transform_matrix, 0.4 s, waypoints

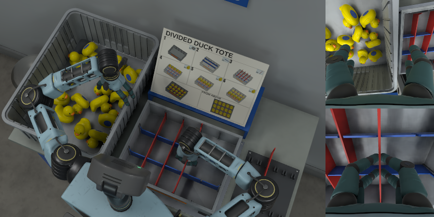R 375 -55 84, 0 -1 -100, 14 -99 1, 0, tips 18 -6 130, 19 7 131, -19 7 131, -19 -6 130. L 410 291 255, 0 0 -100, 0 -100 0, 112, tips 19 66 131, 19 -66 131, -19 -66 131, -19 66 131. Base. Camera -103 -261 1699, 34 23 -91, 53 -85 -1
right matrix: 0.990 0.139 0.001 0.375 0.139 -0.990 -0.005 -0.055 0.000 0.005 -1.000 0.084; gripper: 0.000; thumb: 0.018 -0.006 0.130; index: 0.019 0.007 0.131; middle: -0.019 0.007 0.131; ring: -0.019 -0.006 0.130
left matrix: 1.000 0.000 -0.001 0.410 0.000 -1.000 -0.002 0.291 -0.001 0.002 -1.000 0.255; gripper: 0.112; thumb: 0.019 0.066 0.131; index: 0.019 -0.066 0.131; middle: -0.019 -0.066 0.131; ring: -0.019 0.066 0.131
base: 0.000 0.000 0.000

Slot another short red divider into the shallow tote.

right matrix: 0.990 0.139 -0.001 0.375 0.139 -0.990 0.002 -0.055 0.000 -0.002 -1.000 0.052; thumb: 0.018 0.017 0.116; index: 0.019 -0.030 0.101; middle: -0.019 -0.030 0.101; ring: -0.019 0.029 0.103
